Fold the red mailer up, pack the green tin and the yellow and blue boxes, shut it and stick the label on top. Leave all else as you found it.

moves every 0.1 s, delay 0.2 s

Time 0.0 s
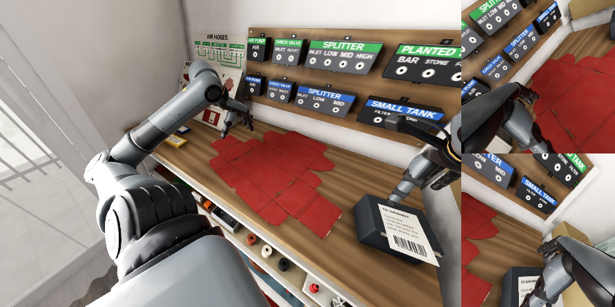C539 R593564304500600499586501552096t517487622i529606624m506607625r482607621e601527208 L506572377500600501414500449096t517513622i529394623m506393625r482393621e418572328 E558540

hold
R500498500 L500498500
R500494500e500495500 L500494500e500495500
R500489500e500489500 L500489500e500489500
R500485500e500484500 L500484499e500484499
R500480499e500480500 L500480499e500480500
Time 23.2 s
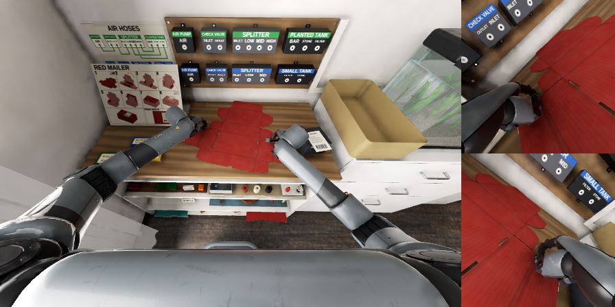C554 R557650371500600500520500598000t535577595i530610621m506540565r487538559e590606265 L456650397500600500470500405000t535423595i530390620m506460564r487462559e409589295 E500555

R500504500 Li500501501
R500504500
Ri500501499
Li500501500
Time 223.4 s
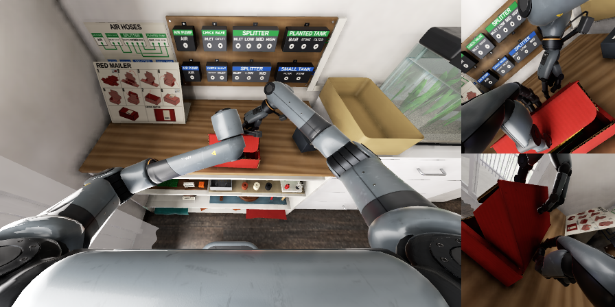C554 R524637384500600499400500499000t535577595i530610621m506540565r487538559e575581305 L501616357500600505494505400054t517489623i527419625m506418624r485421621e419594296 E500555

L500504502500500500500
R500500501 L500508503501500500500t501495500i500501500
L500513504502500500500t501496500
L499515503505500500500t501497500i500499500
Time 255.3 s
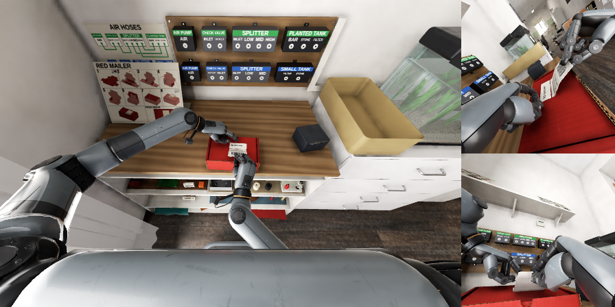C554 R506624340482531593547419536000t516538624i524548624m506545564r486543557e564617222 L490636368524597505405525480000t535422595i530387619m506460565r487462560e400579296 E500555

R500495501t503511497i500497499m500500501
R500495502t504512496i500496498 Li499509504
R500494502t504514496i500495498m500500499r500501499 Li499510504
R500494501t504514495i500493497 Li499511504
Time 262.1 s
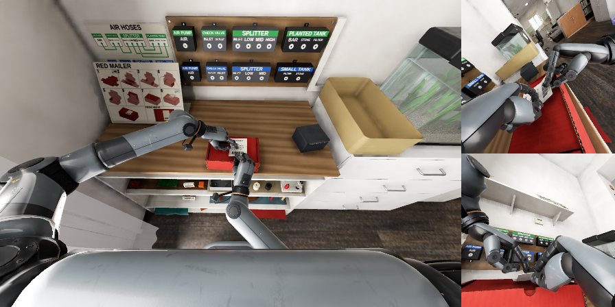C554 R506630344486531594548419534000t516538624i524548624m506544567r487542560e561618226 L489634357517599504403517482000t535422595i530389620m506460565r487462560e394576292 E500555

Rt504510497i500498499 L495517499i500502501
Rt504512497i500497499m500500499r500500499 L497516499i499506503
Rt505513496i500496499m500501498r500500498
Rt505514496i500495498 Li499511506
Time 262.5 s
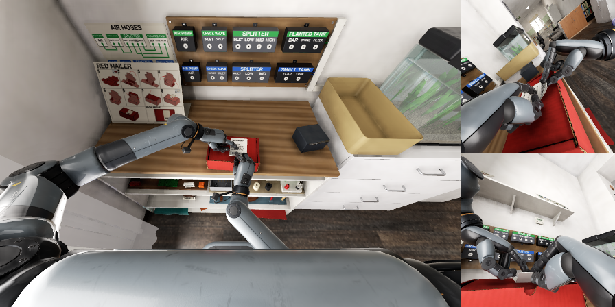C554 R506630345486531594548419534000t515538624i524548624m506544567r487542560e561618227 L488637358520598505404521482000t535422595i530382616m506460565r487462560e394578291 E500555

R500499500i499492497m500501498r500501498 Li499513506
Rt504512496
Ri499490496 Li499510505
R501501501m500500499r500500499 Li499511505
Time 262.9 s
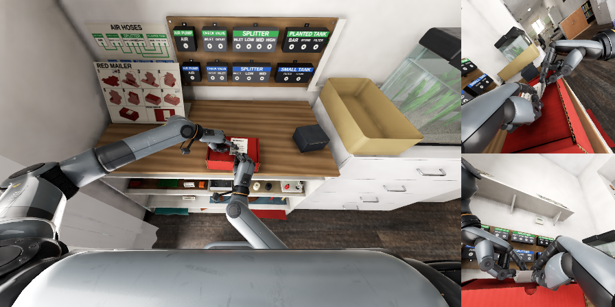C554 R506630345486531594548419534000t516540624i524550625m506545564r486543557e561618227 L488637358521598505404522482000t535422595i530382617m506460565r487462560e394578291 E500555

R501501501500500500500 Li499512505
R501500501 Li499514506
Li498515506
R501501501 L500511499i498516506
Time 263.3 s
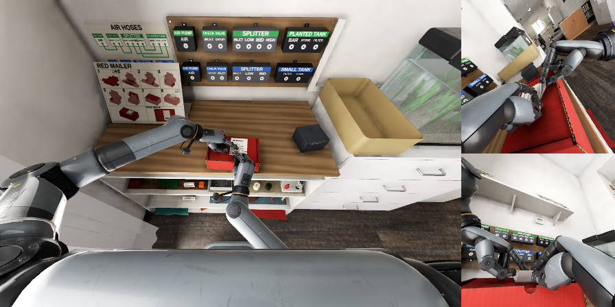C554 R506630345486531594548419534000t516540623i524550625m506545563r486543556e561618227 L488637358521598505404522482000t535422595i530382617m506460565r487462560e394578291 E500555

Li498517506
Li498518506
L499512499498500506500i498519506
Rt504510496i499492497 Li498520506
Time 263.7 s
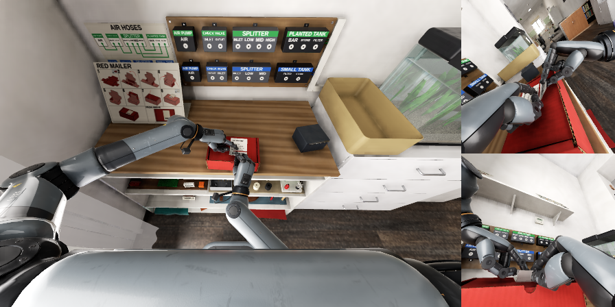C554 R506630345486531594548419534000t516540623i524550625m506545563r486543556e561618227 L488636358521598505404522482000t535422595i530385618m506460565r487462560e394578291 E500555

Rt502504498i500497498 Li498520506
Rt499499500i500501500 Li498520506
Rt499498500i500502500 Li498521506
Rt499498500i500503501
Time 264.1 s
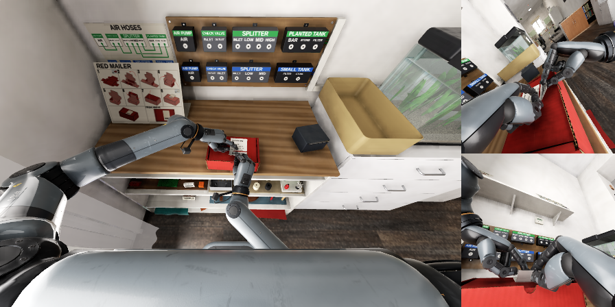C554 R506630345486531594548419534000t517539623i524551625m506545563r486543556e561618227 L489636357521598505404522481000t535422595i530386619m506460565r487462560e394578291 E500555

R500501501t499497500i500503500 Li498522506
Rt499496500i500503500
Rt500489500i501510500m500499505r500499504 Li498522507
Rt501488500i501509500m500500506r500497506 Li498523507
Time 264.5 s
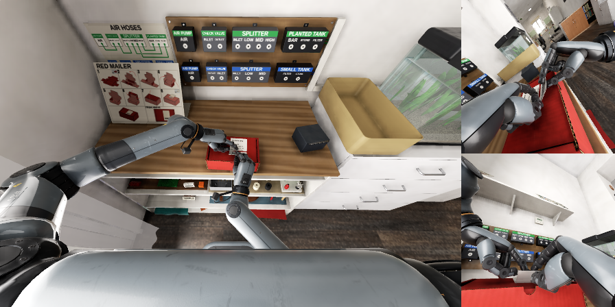C554 R506630345486531594548419534000t516537623i524554625m506545563r486543556e561618227 L489636358521598505404522481000t535422595i530387619m506460565r487462560e394578291 E500555

Rt501487500m500500506r500498508 Li498523507
Rt500487501i500502500m500500506 Li498523506
Rt500487501m500499505r500500504
Rt499487501m500499504
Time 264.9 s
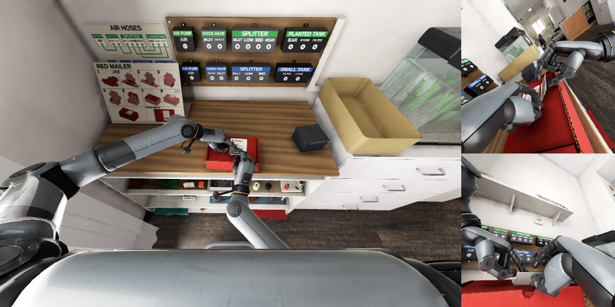C554 R507629346486531594549419533003t518534622i525562625m506545571r487540564e561618227 L489636358522598505404522482000t535422595i530389620m506460565r487462560e394578292 E500555

R496504498t499486502 Li498523505
R496502496t499486502r500500501
R496501494t499486502
R496502494t500487501
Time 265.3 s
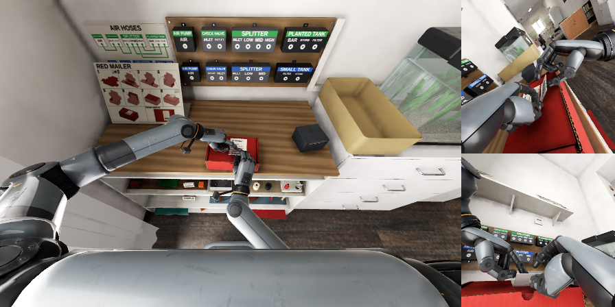C554 R507628345486531594549419534007t516529623i525562625m506543575r487540566e561618226 L489636357522597505404522482000t535422595i530390620m506460565r487462560e394578291 E500555

R496502493
R496502492 Li498523505
R496502493
Rt502493501
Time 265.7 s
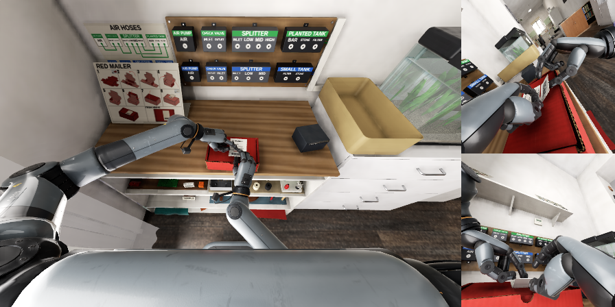C554 R507628343487531594549419533011t516525624i525562625m506544575r487540567e561618225 L489636357522597504404522482000t535422595i530390620m506460565r487462560e394578291 E500555

R497502496t502495501
hold
Rt501497500
Rt500499500
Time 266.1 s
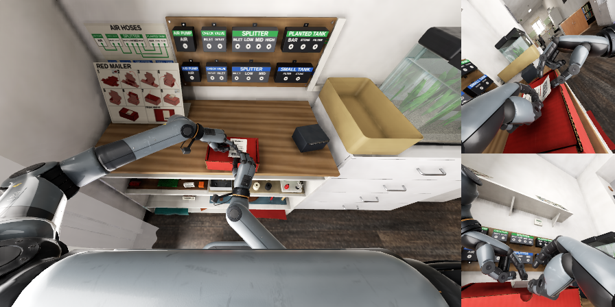C554 R506627342486531594548419533013t518523624i525562625m506544575r487540567e561618224 L489636357522597505404522482000t535422595i530390620m506460565r487462560e394578292 E500555

R499500500t499500500
R499494497t499501500
R498493489t499504500
R496498480t499507500
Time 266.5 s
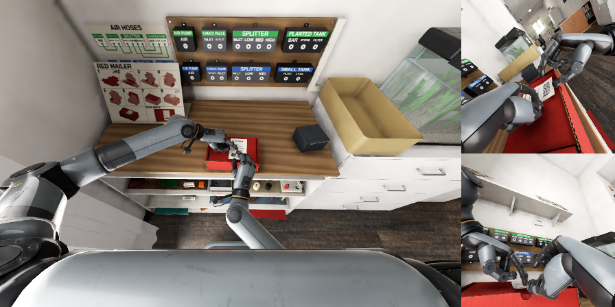C554 R506626341486531594548419534013t518523624i525562625m506544575r487540567e562617223 L489636357522597505404522482000t535422595i530390620m506460565r487462560e394578292 E500555

R496502476
R496505477t500504499
R497512485 Li498523506
R498523494
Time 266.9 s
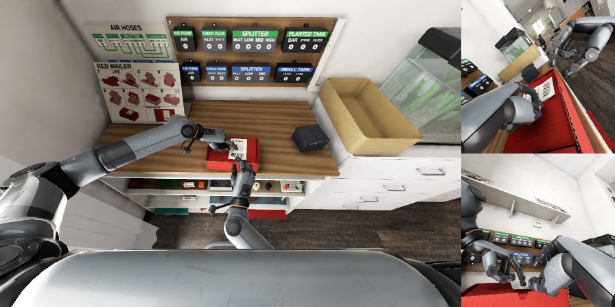C554 R504626330486531594548419534007t517530624i525562625m506544575r487540567e563615216 L489636357522598505404522482000t535422595i530390620m506460565r487462560e394578292 E500555

R499532501
R500536504e498505516
R500531507e497505516
R500521510e496504512 Li498523505
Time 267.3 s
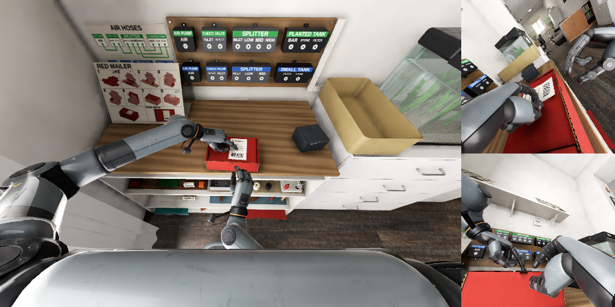C554 R504640329486530594548419534006t517530623i525562625m506544575r487540567e563616220 L489636357522598505404522482000t535422595i530390621m506460565r487462560e394578292 E500555

R500511512e496504510
R501505514
R501502512
hold
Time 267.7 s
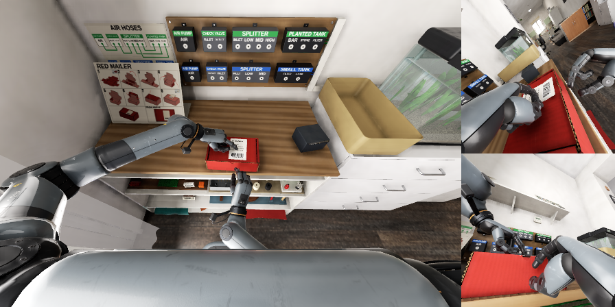C554 R504644333486530594548419533006t517530623i525562625m506544575r487540567e562618225 L489636357522597505404522482000t535422595i530390621m506460565r487462560e394578292 E500555

hold
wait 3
R499502503
R499503504
hold
